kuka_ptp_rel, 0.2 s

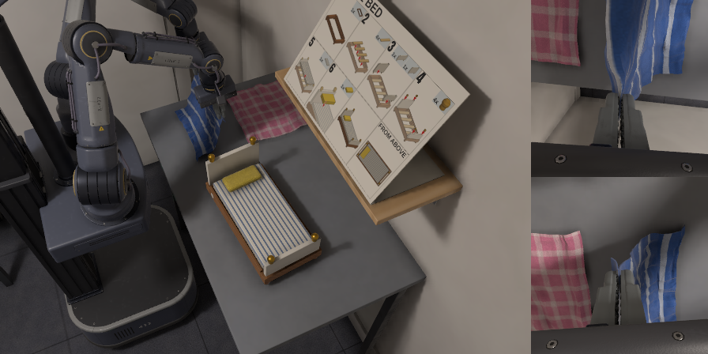R joints -72 52 -64 99 29 58 91, 440 -25 930, 9 0 -100, -100 -1 -9, 2. L joints 40 37 69 108 -58 74 -40, 440 188 929, 9 0 -100, -100 0 -9, 3. Torso joints 460. Base. Camera 138 -1022 2019, 25 54 -81, 91 -40 1

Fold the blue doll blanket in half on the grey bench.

R: PTP_REL {A1 -3.39, A2 -2.13, A3 -2.62, A4 -0.20, A5 -1.95, A6 1.40, A7 1.72}
R: GRIP(0.0)
L: PTP_REL {A1 1.43, A2 -3.45, A3 3.02, A4 -0.06, A5 2.26, A6 0.75, A7 -0.82}
L: GRIP(4.4)
